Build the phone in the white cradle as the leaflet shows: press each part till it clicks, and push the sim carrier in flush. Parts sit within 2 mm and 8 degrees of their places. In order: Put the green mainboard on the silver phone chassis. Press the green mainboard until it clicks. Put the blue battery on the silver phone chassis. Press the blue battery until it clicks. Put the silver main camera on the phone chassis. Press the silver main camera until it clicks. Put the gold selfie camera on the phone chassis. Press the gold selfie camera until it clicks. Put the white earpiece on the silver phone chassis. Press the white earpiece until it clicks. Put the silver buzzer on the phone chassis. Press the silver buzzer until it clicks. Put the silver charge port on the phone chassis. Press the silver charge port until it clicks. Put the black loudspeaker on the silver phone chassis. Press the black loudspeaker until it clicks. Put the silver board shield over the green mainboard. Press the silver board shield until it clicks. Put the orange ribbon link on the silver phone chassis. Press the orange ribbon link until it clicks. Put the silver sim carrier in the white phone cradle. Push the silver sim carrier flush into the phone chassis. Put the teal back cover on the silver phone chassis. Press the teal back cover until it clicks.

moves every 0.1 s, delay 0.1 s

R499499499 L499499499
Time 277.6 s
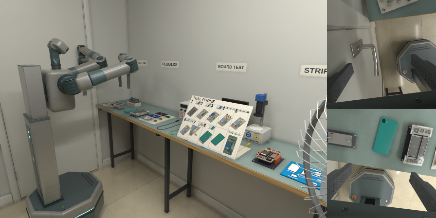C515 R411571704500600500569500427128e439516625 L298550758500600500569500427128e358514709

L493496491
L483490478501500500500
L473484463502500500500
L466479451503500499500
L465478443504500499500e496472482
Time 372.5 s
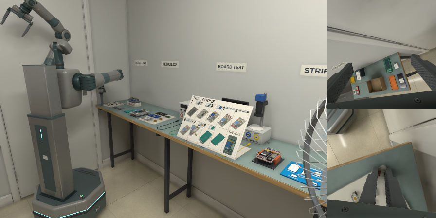C515 R332629779500600500474500596013e392542721 L215454649434575505569559542128e281456707

R500499499500500500497
hold
R500499499500500500497
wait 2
R500491499
R502481497501498500500
R509469490501492500500
R519462481500484500500
R529455471500478500500
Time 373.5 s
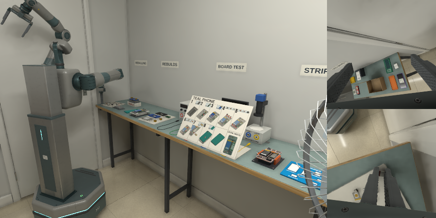C515 R333624778500600500470500595012e395538720 L215454649434575505569559542128e281456707

R536454463500474500500
R544462455500473500500
R550474448499473500500
R554485444499473500500e562487460
R556490443499473500500
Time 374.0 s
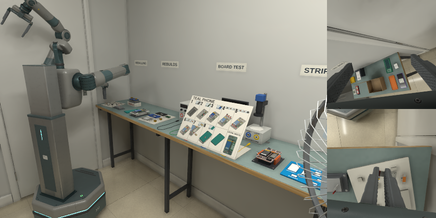C515 R348610763500600501440499580012e416529708 L215454648434575505569559542128e281456707

R557494442499473500500
R557495441499473500500
R557496441499473499500
R556497442499472499500
R556498442499472499500
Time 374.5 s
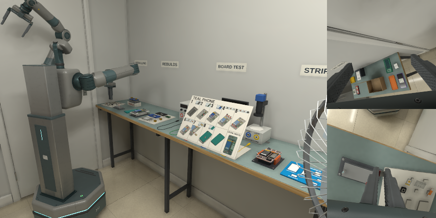C515 R370607741500600501416499553012e440527688 L215454648434575505569559542128e281456707

R556499442499473500500e547504434
R556499442499473500500
R556500442499473500500
R556501442499473500500
R556502442499473499500
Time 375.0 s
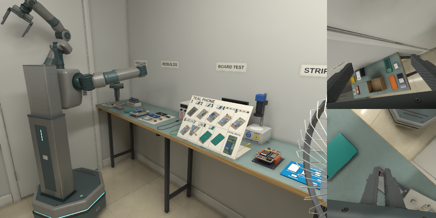C515 R392607719500600501402499519012e457530660 L215453648433575505569559542128e281456707

R556503443499473499500
R555504443500473499500e522515414
R555505443499473500500
R554507443500473500500
R554511444499473500500
